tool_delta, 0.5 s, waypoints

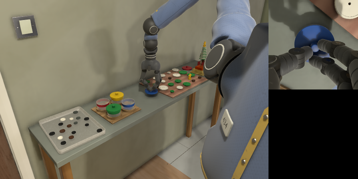R 80 554 1157, 1 100 0, 96 -1 -26, 0, tips 0 -12 176, 15 16 178, -15 3 175. Base. Camera 612, -1 44 90, 100 3 0

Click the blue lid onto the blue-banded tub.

R453479456t500510496i500488496m500500500
